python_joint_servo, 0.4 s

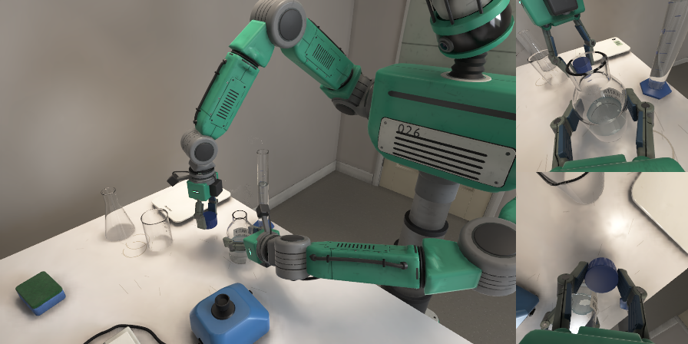R joints 132 7 -10 96 5 -35 -130, 527 -401 77, 0 0 -100, -92 -40 0, 45. L joints 71 -11 88 50 -40 -36 -76, 503 -293 67, -14 -91 -39, -99 15 0, 66. Torso joints 385. Base. Camera 905 194 611, -60 -63 -49, -71 70 -2
right.servo_j([2.302, 0.124, -0.178, 1.683, 0.085, -0.606, -2.263])
right.gripper.move(0.045)
left.servo_j([1.245, -0.198, 1.536, 0.873, -0.706, -0.630, -1.325])
left.gripper.move(0.066)
torso.move(0.385)
base.move(0.000, 0.000, 0.000)

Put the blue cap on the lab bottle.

right.servo_j([2.424, 0.103, -0.115, 1.741, -0.004, -0.672, -2.446])
right.gripper.move(0.036)
left.servo_j([1.244, -0.197, 1.534, 0.873, -0.707, -0.628, -1.324])
left.gripper.move(0.056)
torso.move(0.384)
